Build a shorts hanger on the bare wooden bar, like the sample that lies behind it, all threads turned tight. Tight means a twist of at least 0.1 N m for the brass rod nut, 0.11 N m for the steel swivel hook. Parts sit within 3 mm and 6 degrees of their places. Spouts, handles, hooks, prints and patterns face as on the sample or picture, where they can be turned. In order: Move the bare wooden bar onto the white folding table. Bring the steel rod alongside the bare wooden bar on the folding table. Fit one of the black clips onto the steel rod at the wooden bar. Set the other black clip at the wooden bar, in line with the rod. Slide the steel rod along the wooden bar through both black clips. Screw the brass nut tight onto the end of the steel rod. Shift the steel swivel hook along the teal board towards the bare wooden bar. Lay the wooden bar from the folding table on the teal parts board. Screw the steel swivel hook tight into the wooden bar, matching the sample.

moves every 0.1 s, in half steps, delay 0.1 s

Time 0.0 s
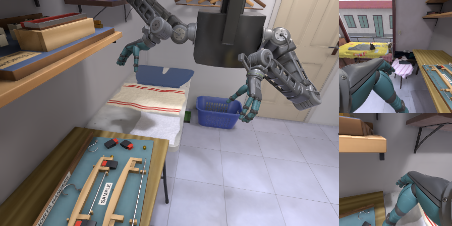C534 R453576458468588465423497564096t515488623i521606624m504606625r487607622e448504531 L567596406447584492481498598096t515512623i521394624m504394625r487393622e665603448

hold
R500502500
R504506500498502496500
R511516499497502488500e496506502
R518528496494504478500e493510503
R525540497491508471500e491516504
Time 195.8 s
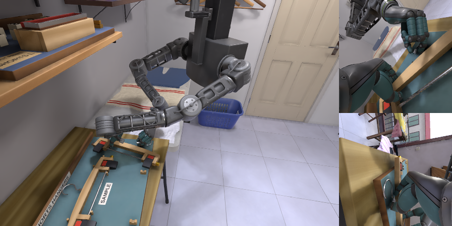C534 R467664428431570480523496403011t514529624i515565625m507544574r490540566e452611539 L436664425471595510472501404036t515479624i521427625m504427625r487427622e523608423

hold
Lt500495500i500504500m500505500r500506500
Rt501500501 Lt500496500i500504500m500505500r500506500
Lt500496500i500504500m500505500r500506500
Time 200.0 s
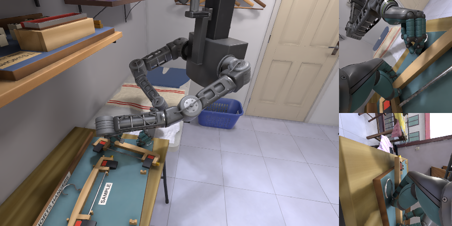C534 R466664427431570480523496403000t514536624i516557626m507545564r490542556e452611539 L436664425470595510472501404019t515470624i522435625m505435625r487440621e524609423

R499496503503492501500
R497496503503484503500t501507498i501492497m500500499r500501499
R495496504506476504500t501505498i501495498m500499500r500500501
R492498506506468504500m500499502e479464521
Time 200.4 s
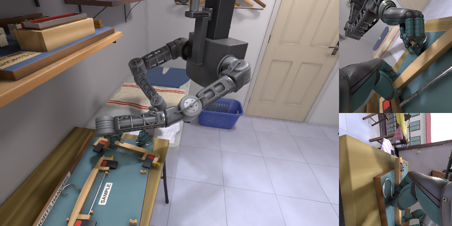C534 R466663428432569475534499406001t514536624i516557625m507545563r490543556e450608541 L436664425470595510472501404019t515470624i522435625m505435625r487440621e524609423

R492500506509464505500r500499502
R490500507509462505500i501494498m500500502r500499502
R492500506509460505500t500505499m500500502
R489500505509460505500t500506499
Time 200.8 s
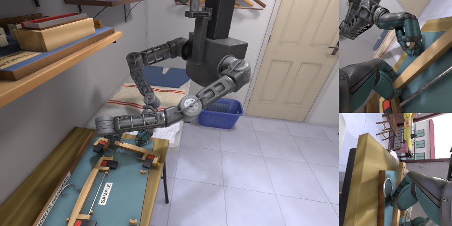C534 R464663428438568461557506418001t515535624i516557625m507544566r490542558e446599545 L436664425470595510472501404019t515470624i522435625m505435625r487440621e524609423

R488500503511460504500t500505499i501494499
R489500501511460504500
R488498499509462505500
R491500500509462505500
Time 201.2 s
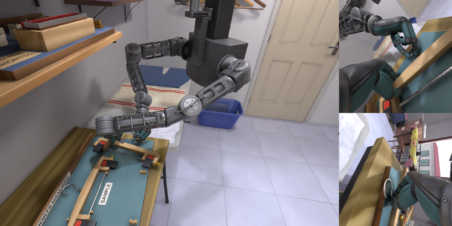C534 R463664428447569451575512435001t514535624i516557626m507544567r490542559e445588544 L436664425470595510472501404019t515470624i522435625m505435625r487440621e524609423

R488500499509462505500
R484496499509464505500t501507498i501493497e578366407
R484496499509468505500t500506498i500495498m500500499e575406424
R490498502508474503500e547456454
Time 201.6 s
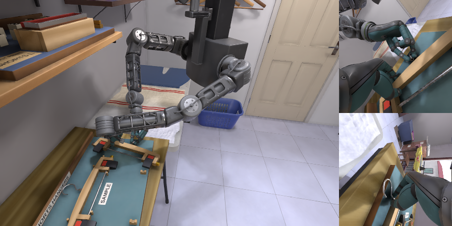C534 R460663428459570442590519460000t514535624i516557625m507544566r490542559e457560527 L436664425470595510472501404019t515470624i522435625m505435625r487440621e523609423

R495502504507482501500m499500500e519488480
R499502503504490500500
Lm500511496r500500501
hold
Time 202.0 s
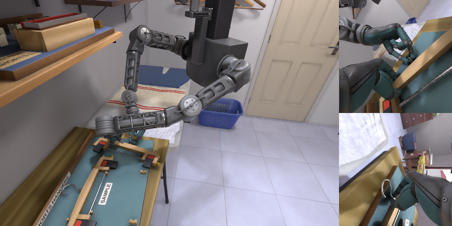C534 R459663428464572441593521469000t514535624i516557626m506544566r490542559e460558525 L436664425470595510472501404019t515470624i522435625m505435625r487440621e523609423

hold
L500502500
hold
hold
R503502501
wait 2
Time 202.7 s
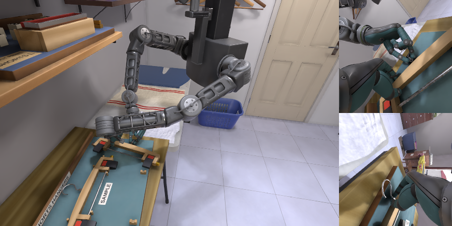C534 R459663428464572441593521469000t514535624i516557626m506544566r490542559e460558524 L436664425470595510472501404019t515470624i522435625m504435625r487440621e523608423

hold
R500500500502502499500
R499500498504504498500
R500502496505506496500e503502497
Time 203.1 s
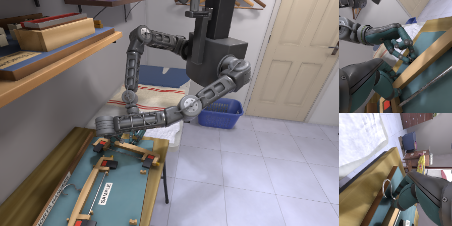C534 R459664428464573442593521468000t514535624i516557626m506544566r490542559e460558524 L436664425470595510472501404019t515470624i522435625m504435625r487440621e523608423

R500502496505506496500
R498502496503504497500e498506501
Re498504501
hold
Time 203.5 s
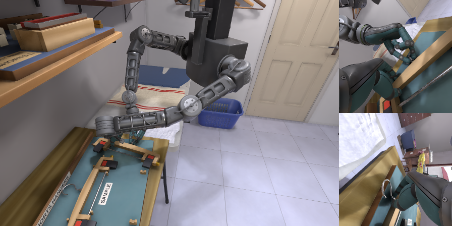C534 R459664427464575445592519466000t514535624i516557625m506544566r490542559e461559523 L436664425470595510472501404019t515470624i522435625m504435625r487440621e523609423

hold
Rr500500501
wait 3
R498500501e495504504
Re494506505
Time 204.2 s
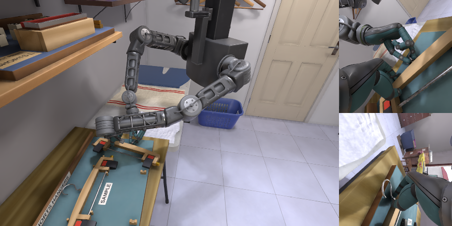C534 R459664427464575444592519466000t514535624i516557625m506544566r490542560e460559524 L436664425470595510472501404019t515470624i522435625m504435625r487440621e523609423

R497500499
Re496504502
R498500496
R498500495e496506502
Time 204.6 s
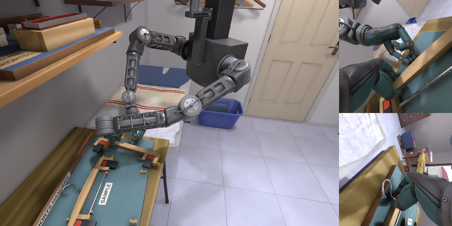C534 R459664427464575445592519466000t514535624i516557626m506544566r490542560e460560524 L436664425470595510472501404019t515470624i522435625m504435625r487440621e523609423

R498500495e498506501
R498500496e496506502
R499500498e498504501
Re498502501
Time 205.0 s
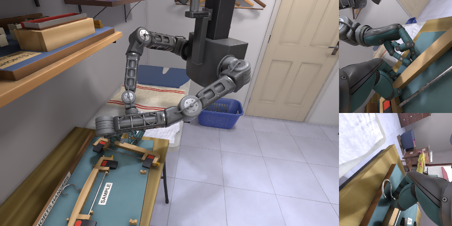C534 R458664426464575444592519466000t514535624i516557626m506544566r490542560e459561524 L436664425470595510472501404019t515470624i522435625m504435625r487440621e523609423

hold
hold
hold
R501500497
Re496506502
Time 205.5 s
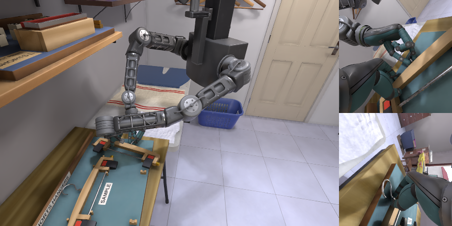C534 R458664426464575444592519466000t514535624i516557626m506544566r490542560e459561524 L436664425470595510472501404019t515470624i522435625m504435625r487440621e523609423

R500500496499500498500
R498500496498500495500
R497500497494500483500e474534521
R496500500492500473500e460552538
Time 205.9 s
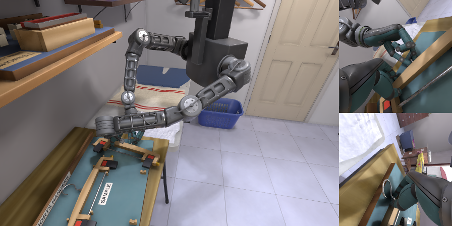C534 R458664425467576443593514465000t514535624i516557625m506544566r490542560e456564527 L436664425470595510472501404019t515470624i522435625m504435625r487440621e523609423

R494500501488500464500e455570547
R494502501486500460500t501507498i501493498r500500499e460582547
R494502501486500460500t501508498i501492497m500500499r500501498e466590546
R494502501487500462500t501510498i501491497m500500498e476590539 Le501502502
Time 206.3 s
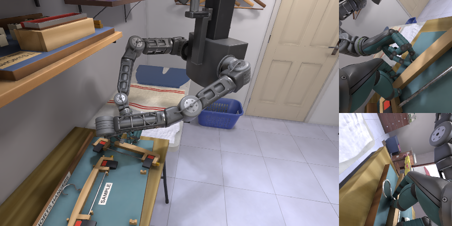C534 R458663425487576437593487465000t514535624i516557625m506544566r490542559e448580536 L436664425470595510472501404019t515470624i522435625m504435625r488440621e524609423

R494504501490500467500t502511497i502490496m500500497r500501498
R496504500492498477500t502512496i502489496
R499504498495498489500r500500498
Rt501510497
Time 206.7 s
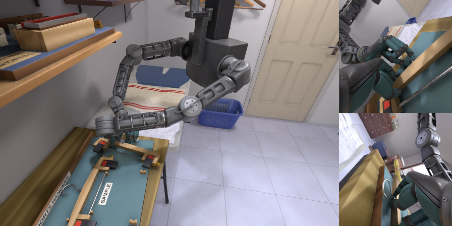C534 R457663425500574432589469467000t514537624i516557625m506544564r490543556e447589539 L436664425470595510472501404019t515470624i522435625m504435625r488440621e523609423

R502502499499500498500m500501499
hold
Rt501508498i501491497
Rt500503499i500497499m500499500
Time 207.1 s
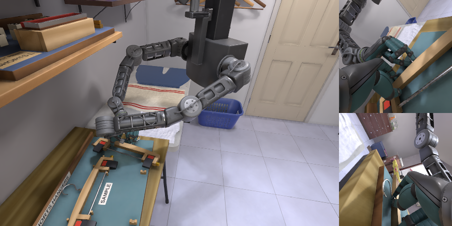C534 R457663425501573432589469467000t514536624i516557625m506546563r490543556e447590540 L436664425470595510472501404019t515470624i522435625m504435625r487440621e523609423

Rt500499500i500501500m500499501
Rt500497500i500503500
Rt500495500i500505500
Rt501491500i499508500m500500502r500498505
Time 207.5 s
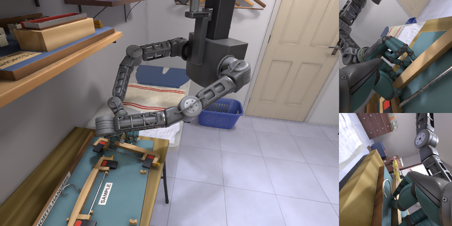C534 R457663425501573432589469467002t514535624i516559625m506545564r490543556e447590540 L436664425470595510472501404019t515470624i522435625m504435625r487440621e523609423

Rt501490500i499506500m500499507r500497506
Rt501490501r500498506 Lt504471488i499518493m500512495
Rt502491501m500500503r500500505
Rt503491502m500500502r500500504
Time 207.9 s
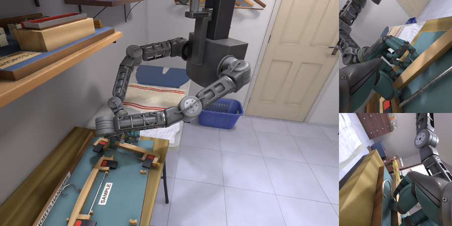C534 R458663425501573432589469467009t514530623i515566625m506543570r490540563e447590539 L436664425470595510472501404019t515470624i522436625m504435625r487440621e523609423

R498502501t503491502m500500502r500500503
R498500501t503493502i500499500m500500504
Rt502501500i501495499m500500502
R496498506t502507499i501491498m500500498r500500497
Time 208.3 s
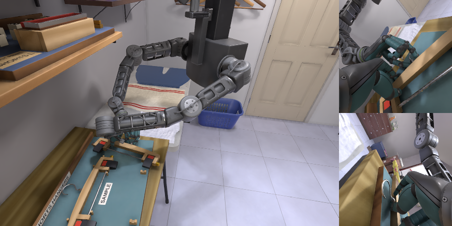C534 R458663425501573432589469467011t514529624i515565625m506543573r490540566e447590539 L436664425470595510472501404019t515470624i522436625m504435625r487440621e523609423

R498492510t501509498i501490497
R500480513t500497501i499505501m500500502r500500501
R500474515m500500502
R500476513m500500502
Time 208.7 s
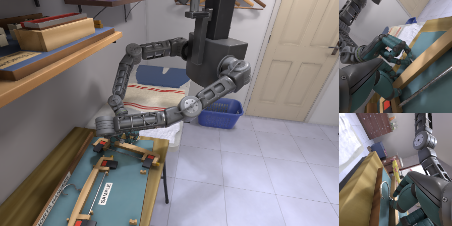C534 R457660427501573432589469467008t515531624i516563625m506543573r490540565e445587542 L436664425470595510472501404019t515470624i522436625m504435625r488440621e523609423

R501486511m500500501
hold
R499498503
hold
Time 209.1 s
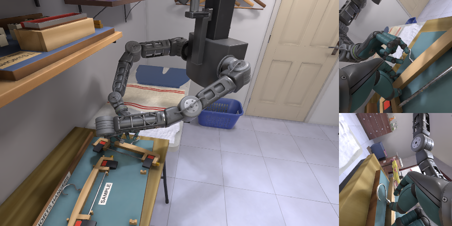C534 R457658429501573432589469467011t515528624i515566625m506543574r490540566e444585544 L436664425470595510472501404019t515470624i522436625m504435625r488440621e523609423

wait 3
R500500500
hold
hold
R500500504499500503500
R502498510497498508500
R504496523494494516500
R505496531491490524500
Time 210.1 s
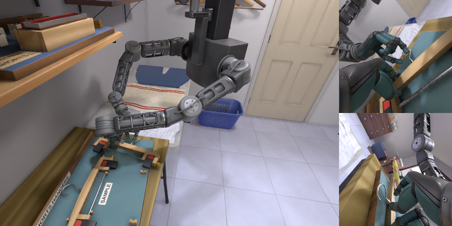C534 R457657430499572431590471468011t515528624i515566625m506543574r490540566e444584546 L436664425470595510472501404019t515470624i522436625m504435625r488440621e523609423

R505496540487488530500
R507496543487486534500
R506498546487486534500
R505500544487486534500
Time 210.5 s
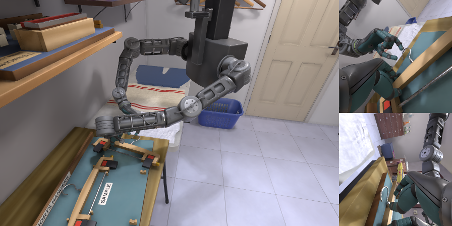C534 R458656437491566426596487477011t515528624i515566625m506543574r490540566e442581553 L436664425470595510472501404019t515470624i522436625m504435625r488440621e523609423

R504502542487486534500 L501502502
R505504540486486537500 L500502504499498498500
R504506538486486537500 L500502509499496498500
R504508538487486534500 L498502514499494498500
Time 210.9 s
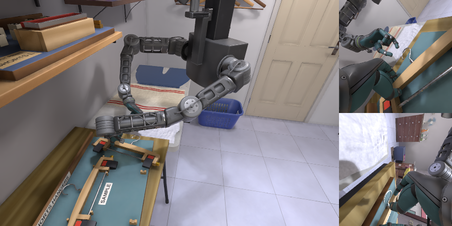C534 R458656445483555418599510486011t515528624i515566625m506543574r490540566e440579562 L436664425470595510472501404019t515470624i522436625m504436625r488440621e524609423

R503512536487486534500 L498502519499492498500t503470488i498517494r500498502
R502516534487486534500 L495502522500492500500e514508492
R503518530488484536500 L497502523500490500500
R502518528487486534500 L496502524500490500500
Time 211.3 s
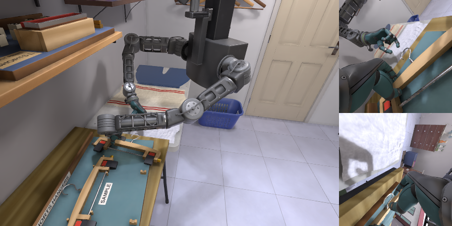C534 R459658452479540411593536495011t515528624i515566625m506543574r490540566e439579571 L436664428470595508477501403019t516470624i520436625m504436625r488441621e527612421

R501518526488488532500 L496502524499490498500
R500516524488490527500 L496502524501490497500
R499512516492492521500 L497502521502492499500
R500508509495494513500 L498502519500494500500
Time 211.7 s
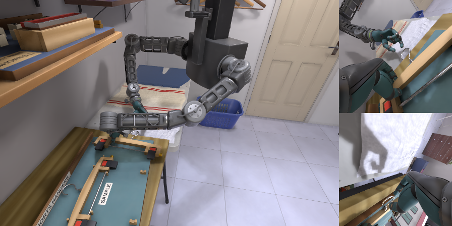C534 R459661457479528406583555498011t515528624i515566625m506543574r490540566e439582576 L435664432470595506484501401019t516470624i520436625m504436625r488441621e529615420

L500502513499496498500
L500502509
R499500503
L500502504t501470488
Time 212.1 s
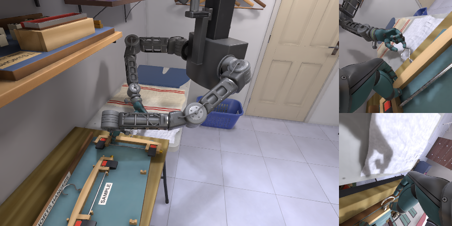C534 R459661457480526405581559499011t515528624i515566625m506543574r490540566e439582576 L435664434470595505486501401019t516470624i520436625m504436625r487441621e529615420

hold
hold
hold
R493508485499498498500
R489516470498496492500
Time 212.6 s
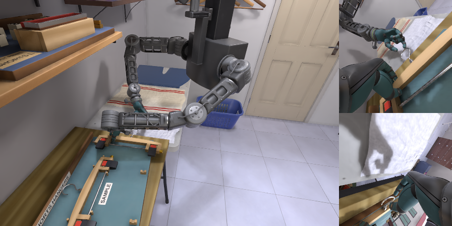C534 R459661457480526405581559499011t515528624i515566625m506543574r490540566e439582576 L434664434470595505486501401019t516470624i520436625m504436625r487441621e529615420

R489518461494504478500
R494512463490516463500
R500508480486530445500
R504504494484540432500
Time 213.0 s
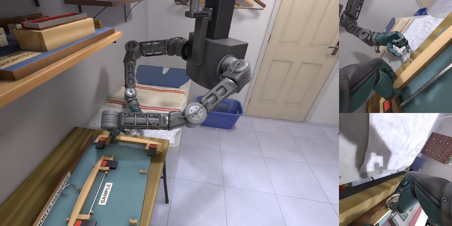C534 R457664450479525405590542491012t515528624i515566625m506543574r490540566e441599576 L434664434470595505486501401019t516470624i520436625m504436625r487441621e529615420

R502502504486542427500
R501500502488538426500
R501500502490530434500
R501500502492522449500
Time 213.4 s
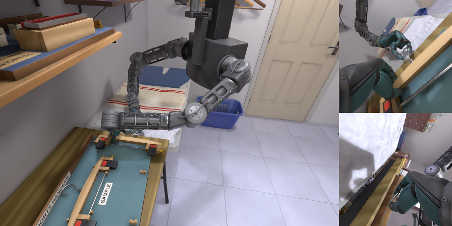C534 R456665450468531411593492464012t515528624i515566625m506543574r490540566e448619585 L434664434470595505486501401019t516470624i520436625m504436625r487441621e529615420

R501500502496514471500 Lt500470488
R500500500499506487500
hold
Rt501499501
